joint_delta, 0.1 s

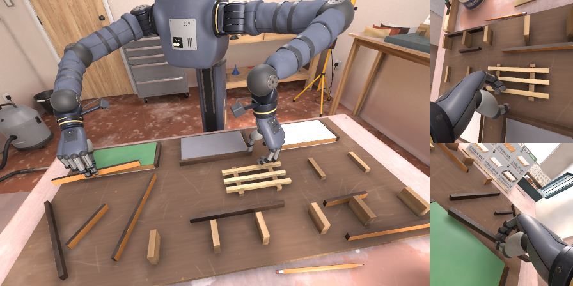R joints 75 25 -89 69 77 -35 3, 681 -42 62, 10 10 -99, 71 69 14, 5, tips 15 37 123, 23 57 125, 7 57 124, -10 40 63, -21 39 57. L joints 102 75 -118 105 77 -76 104, 457 412 77, -15 -40 -90, -30 -85 43, 31, tips 15 -24 124, 23 -70 126, 6 -69 125, -10 -40 66, -21 -39 60. Torso joints 633. Base. Camera 900 497 482, -70 -35 -63, -40 91 -6

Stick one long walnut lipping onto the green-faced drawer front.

R515573469654365485697495t502518493i499490497m499491496r500500498l501501497 L501500500501500498500501t500500501i500500500m500500500l500500500 B500500500
